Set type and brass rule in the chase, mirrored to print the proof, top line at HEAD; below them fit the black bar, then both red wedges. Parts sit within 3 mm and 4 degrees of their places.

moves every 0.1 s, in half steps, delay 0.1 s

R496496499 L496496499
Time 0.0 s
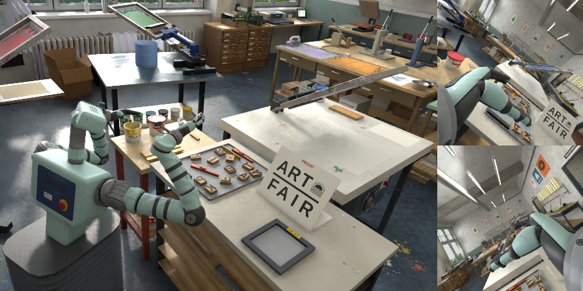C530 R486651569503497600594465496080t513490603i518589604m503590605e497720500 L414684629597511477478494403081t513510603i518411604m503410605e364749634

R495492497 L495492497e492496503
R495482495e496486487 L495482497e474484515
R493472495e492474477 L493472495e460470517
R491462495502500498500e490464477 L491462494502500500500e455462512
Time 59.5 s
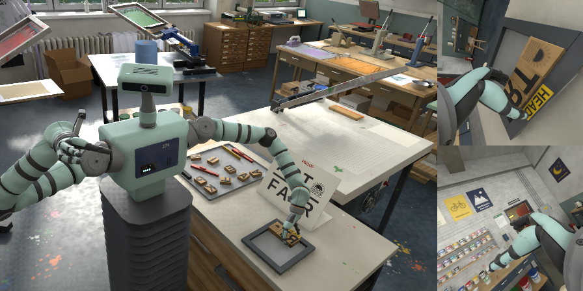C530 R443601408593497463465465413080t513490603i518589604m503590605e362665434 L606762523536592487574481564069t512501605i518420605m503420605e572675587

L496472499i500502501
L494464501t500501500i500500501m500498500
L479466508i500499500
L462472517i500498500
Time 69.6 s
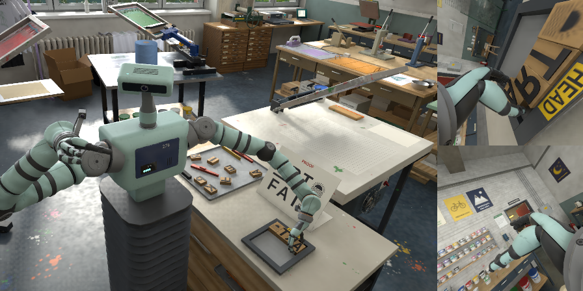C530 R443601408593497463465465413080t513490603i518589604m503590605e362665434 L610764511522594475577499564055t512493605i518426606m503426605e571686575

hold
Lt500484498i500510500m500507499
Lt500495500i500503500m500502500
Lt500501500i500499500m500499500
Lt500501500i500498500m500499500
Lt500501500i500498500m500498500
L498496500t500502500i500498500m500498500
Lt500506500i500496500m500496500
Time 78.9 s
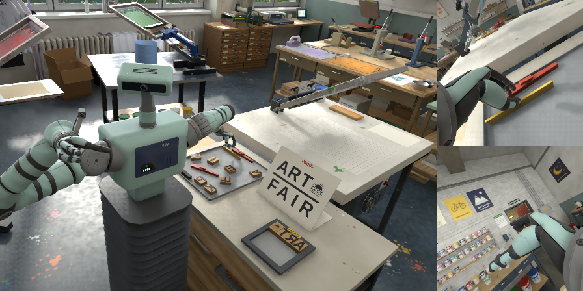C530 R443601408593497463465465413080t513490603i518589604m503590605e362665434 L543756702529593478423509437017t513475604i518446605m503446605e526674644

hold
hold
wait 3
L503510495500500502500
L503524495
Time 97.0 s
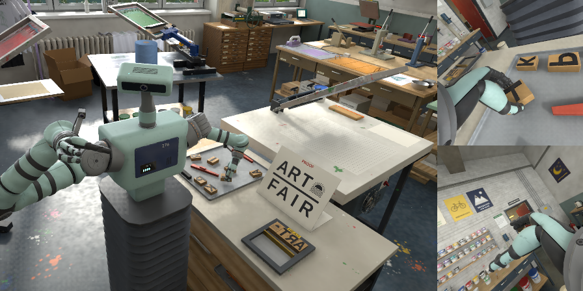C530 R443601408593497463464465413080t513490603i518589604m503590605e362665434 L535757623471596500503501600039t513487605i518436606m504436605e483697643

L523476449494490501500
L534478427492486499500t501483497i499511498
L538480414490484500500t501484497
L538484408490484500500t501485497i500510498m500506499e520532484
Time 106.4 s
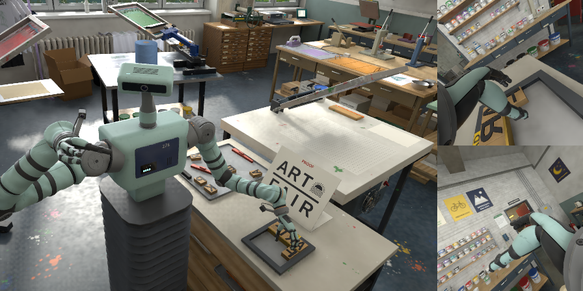C530 R443601407593497463465465413080t513490603i518589604m503590605e362665434 L592754507492593464432521570069t512501604i518420605m503420605e526734587

L428486576499478504500e410508555
L435488579499478504500e409502551
L441488580501478504500e411496546
L447490580501480504500e412490542
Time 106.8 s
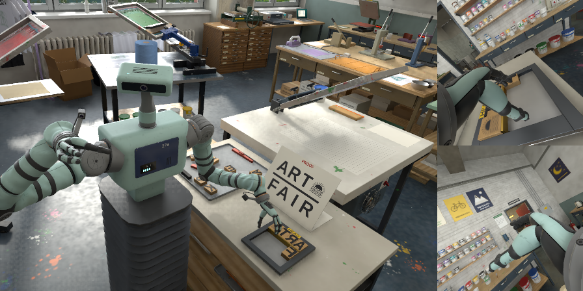C530 R443601408593497463465465413080t513490603i518589604m503590605e362665434 L574751526497593463419520556072t512503604i518419605m503419605e501736602

L454490581501478504500e422476554
L460492582503478504500e430464563
L464494584502478502500e436456564
L468494583504476501500e437452560
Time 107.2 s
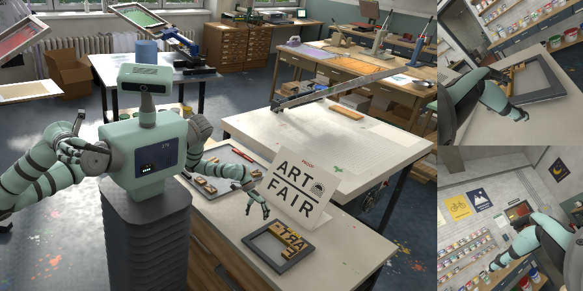C530 R443601408593497463465465413080t513490603i518589604m503590605e362665434 L564749544501593463411518541072t512503604i518419605m503419605e484728615

L474496582506476501500e443448555
L478496583506478501500e445446546
L480498585508478501500e448446542
L484498584510476500500e454446537
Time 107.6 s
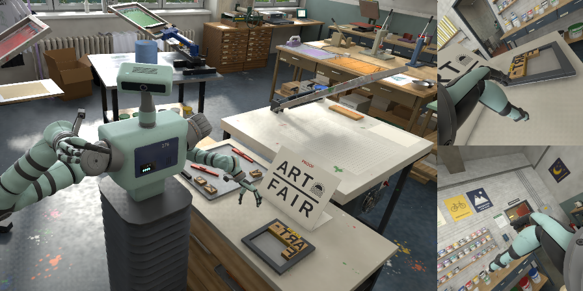C530 R443601408593497463465465413080t513490603i518589604m503590605e362665434 L559748560507594467405516527072t512503604i518419605m503419605e474719623

L488496581511476502500
L490496583513476502500
L492500583514474500500
L494500582514474501500
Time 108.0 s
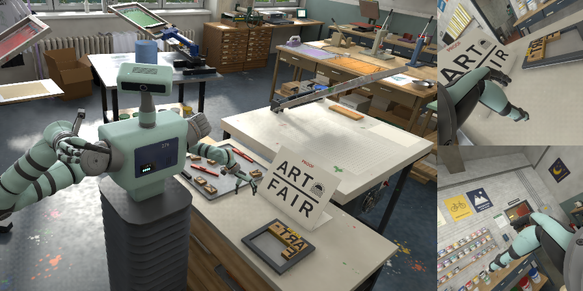C530 R443601408593497463465465413080t513490603i518589604m503590605e362665434 L555748582512597478401514508072t512503604i518419605m503419605e461708628

L499500584517476503500
L505502586519476503500
L511502585521474502500
L515504587521474504500
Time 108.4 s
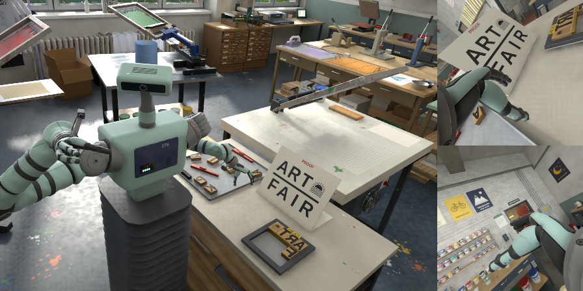C530 R443601408593497463465465413080t513490603i518589604m503590605e362665434 L555748601513599493401512491072t513503604i518419605m503419605e457705627

L522506588521474506500
L528506587522474508500
L534508587524474508500
L540510590524474510500e551532501
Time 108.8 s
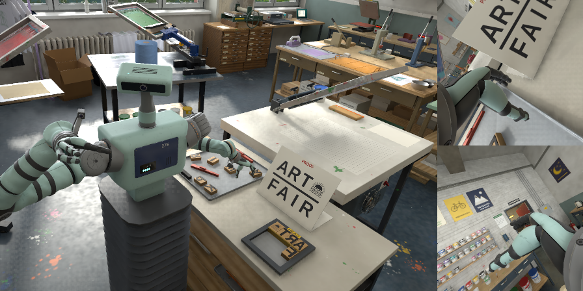C530 R443601408593497463465465413080t513490603i518589604m503590605e362665434 L559749619508599508404510475072t513503604i518419605m503419605e461707629

L546510589524476510500e563534501
L553512584522478510500e572528505
L556514575520478511500e577522509
L555514555516484507500
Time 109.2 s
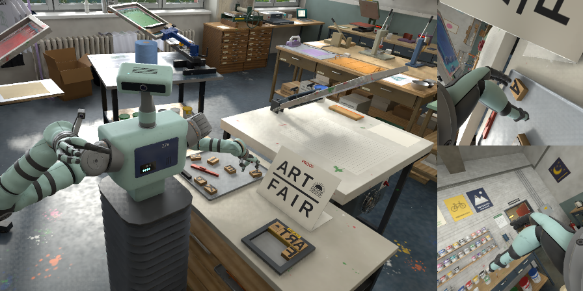C530 R443601408593497463465465413080t513490603i518589604m503590605e362665434 L568752640498597525409508460072t513503604i518419605m503419605e474713630

L549514534511492504500
L529508515
L509502503502498500500
L502498498
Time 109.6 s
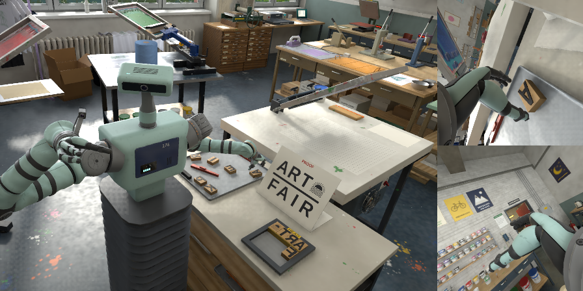C530 R443601408593497463465465413080t513490603i518589604m503590605e362665434 L577755649491594532412508453072t513503604i518419605m503419605e486715631

hold
hold
hold
hold
L504500497
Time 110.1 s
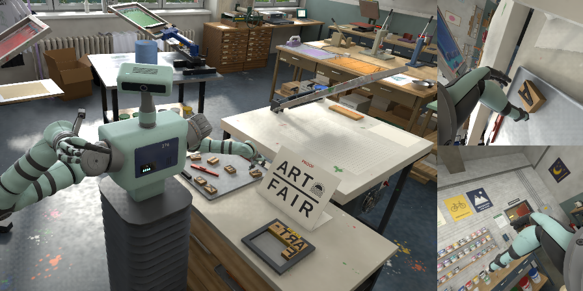C530 R443601408593497463465465413080t513490603i518589604m503590605e362665434 L577755649492594533413509452072t513503604i518419605m503419605e487715631

hold
hold
hold
L500512500500502500500
L502528502
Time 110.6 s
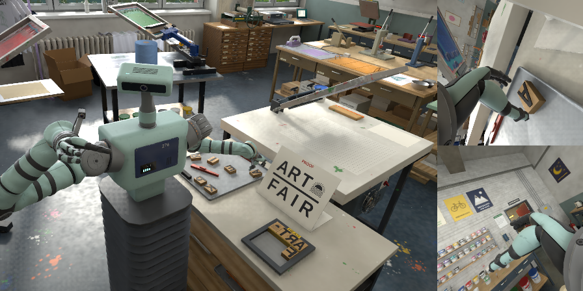C530 R443601408593497463465465413080t513490603i518589604m503590605e362665434 L577755648492594533412509452072t513503604i518419605m503419605e487716631

L502534502500502500500
L500532500t500497500i500502500m500503500
L500522500t500491500i500508500m500508500
L500512500t500498500i500501500m500501500
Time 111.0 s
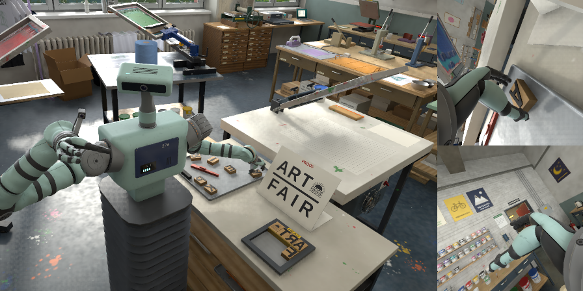C530 R443601408593497463465465413080t513490603i518589604m503590605e362665434 L578763649492594533412509454071t513502604i518419605m503419605e487717629

L500506500t500491501i500505501m500503500
Lt500497500i500503500m500504500
Lt500496500i500503500
Lt500501500i500497500m500501500
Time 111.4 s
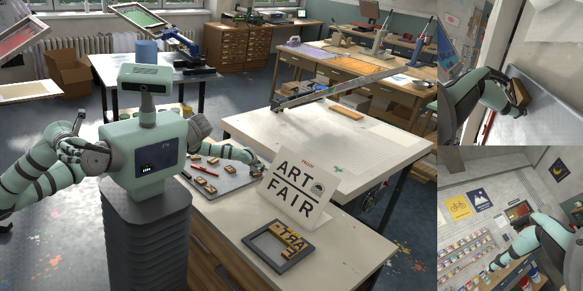C530 R443601408593497463465465413080t513490603i518589604m503590605e362665434 L578765649492594533412509454058t513495605i517425606m504424605e487718629

Lt500492500i500501500m500501500
Lt501483499i500508500m500504499
Lt501479498i500512500m500506499
Lm500507499
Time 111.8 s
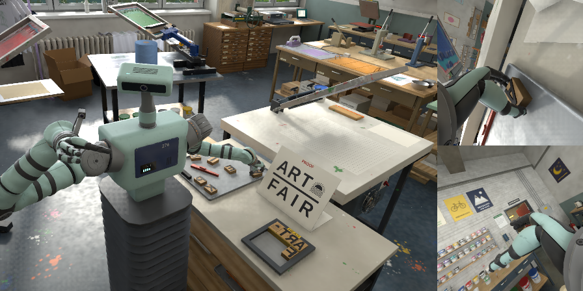C530 R443601408593497463465465413080t513490603i518589604m503590605e362665434 L578765649492594533412509454057t513494605i517425606m504425605e487718629

Lt501480497i500513499m500510499
hold
hold
hold
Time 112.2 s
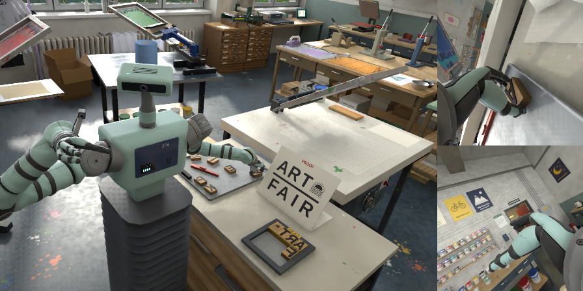C530 R443601408593497463465465413080t513490603i518589604m503590605e362665434 L578765649492594533412509454055t513493605i518426605m503426605e487718629

hold
L500490500
L500480500t500481498i500511500m500508499
L500468498
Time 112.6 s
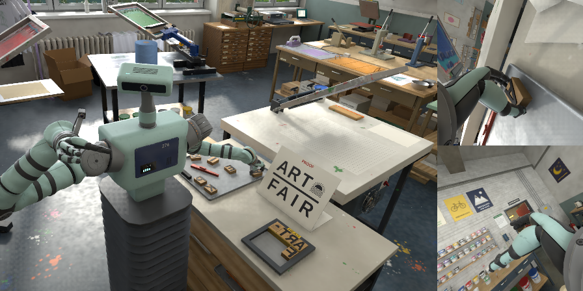C530 R443601408593497463465465413080t513490603i518589604m503590605e362665434 L578763649492594533412509454055t513493604i518426605m503426605e487717629

L498460498
L482466491500504500500
L466476480500512498500e459480509
L457482461502520498500i499511500e443476508
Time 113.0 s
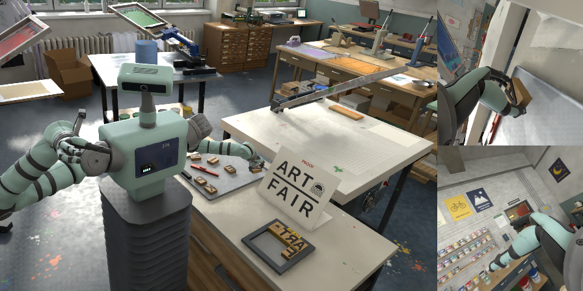C530 R443601408593497463465465413080t513490603i518589604m503590605e362665434 L574756646494594533410509458055t513493604i518426605m503426605e482714631

L452486446501528496500
L451486440501534496500
L452486435499536496500
L458490434499538496500
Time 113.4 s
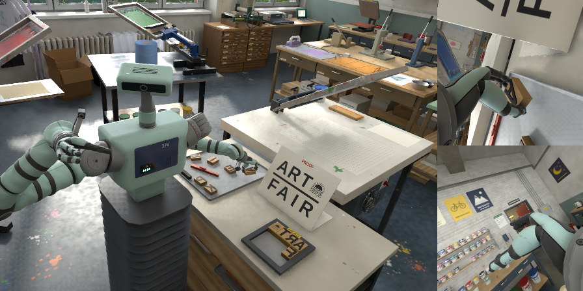C530 R443601408593497463464465413080t513490603i518589604m503590605e362665434 L565753635504594535403513477055t513493604i517426606m503426605e470710631

L462490436499538496500t500480498i500512500
L466490435499538496500
L470492436499538496500t500479498
L474494435497538496500m501509499
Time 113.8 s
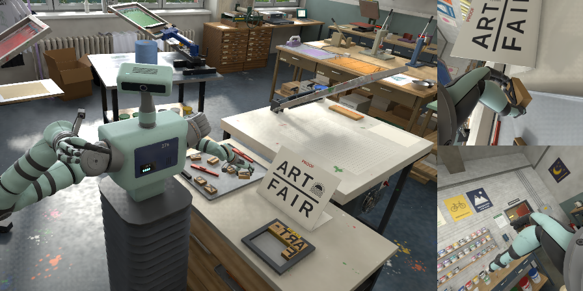C530 R443601408593497463464465413080t513490603i518589604m503590605e362665434 L556751621517593532401516506055t512493604i517426606m503426605e458702631

L476494435497538496500e476472500
L481492436497538496500e473492485
L483494438497538496500e476504478
L487496439498538498500e485504486
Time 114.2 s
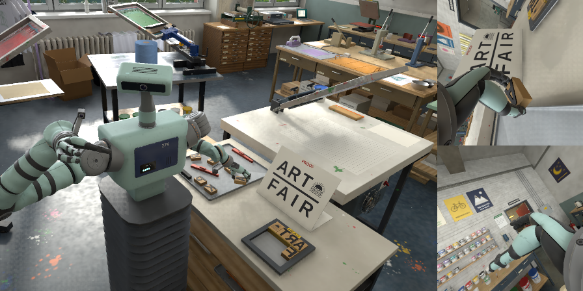C530 R443601408593497463464465413080t513490603i518589604m503590605e362665434 L552750606528593525408519533055t512493605i518426606m504426605e452697629

L491494439498538498500e498500498
L493494438496538499500e510494512
L495498440496538499500e523490524
L499498439498538498500
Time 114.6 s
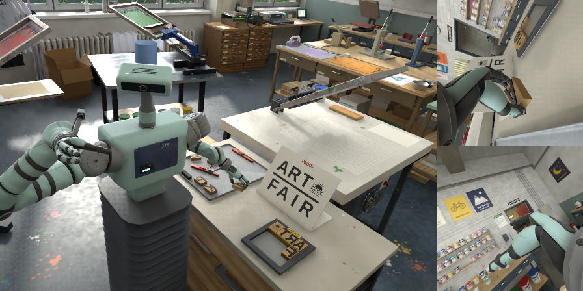C530 R443601408593497463465465413080t513490603i518589604m503590605e362665434 L549749592536592514421521558055t512493605i518426606m504426605e451698628

L501496439498538500500t502479497
L503496438498538500500
L505498438498538500500
L508498440500538502500
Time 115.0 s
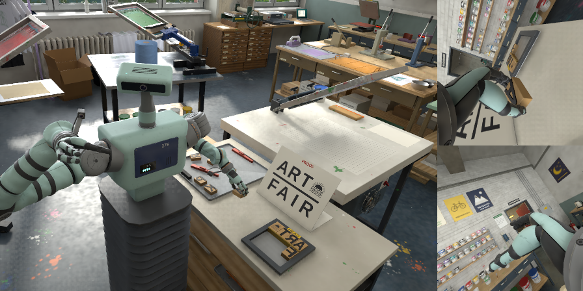C530 R443601408593497463465465413080t513490603i518589604m503590605e362665434 L550748578539592503441522578055t513493605i518426606m504426605e461696636

L508498440500538502500
L509498437500538500500
L512498439500538500500
L514498441500538502500
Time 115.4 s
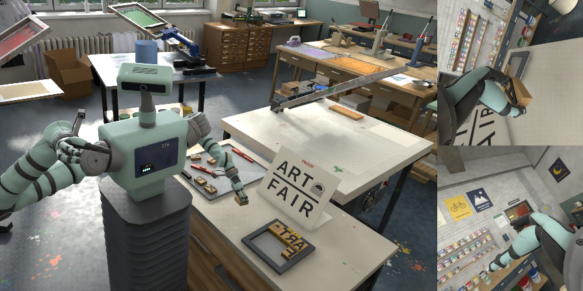C530 R443601408593497463465465413080t513490603i518589604m503590605e362665434 L551748564538592492466522591055t513493604i518426606m504426605e481695644

L516498440500538502500
L518498440502538502500
L520500440502536502500
L522500439502536502500e627474469
